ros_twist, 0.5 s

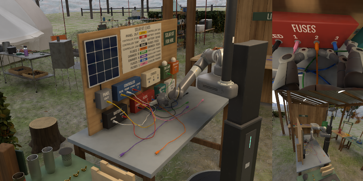R 618 174 52, 84 25 -47, 28 -96 0, 5, tips 0 -17 159, 30 95 176, 0 11 162, -30 95 176. Base. Camera -923 1364 851, 78 -53 -33, -57 -82 -4

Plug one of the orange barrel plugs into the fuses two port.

twist: {linear: {x: 0.022, y: 0.007, z: -0.001}, angular: {x: 0.01, y: -0.03, z: 0.00}}
gripper: {position: 0.000}
thumb: {thumb_x: 0.000, thumb_y: 0.000, thumb_z: 0.000}
index: {index_x: 0.000, index_y: 0.000, index_z: 0.000}
middle: {middle_x: 0.000, middle_y: 0.000, middle_z: 0.000}
ring: {ring_x: 0.000, ring_y: 0.000, ring_z: 0.000}
cmd_vel: {linear: {x: 0.000, y: 0.000}, angular: {z: 0.000}}
